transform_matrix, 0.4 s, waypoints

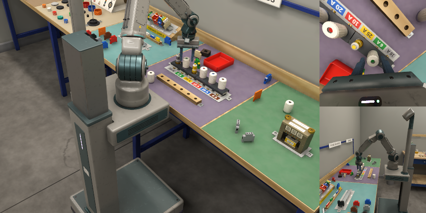R 507 121 90, 1 0 -100, -71 70 -1, 47. Base. Camera -608 -948 968, 52 59 -62, 77 -64 3
matrix: -0.702 -0.712 0.006 0.507 -0.712 0.702 -0.002 0.121 -0.003 -0.005 -1.000 0.090; gripper: 0.047
base: 0.000 0.000 0.000

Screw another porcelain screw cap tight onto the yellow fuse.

matrix: -0.290 -0.957 0.008 0.528 -0.957 0.290 0.001 0.033 -0.003 -0.007 -1.000 0.118
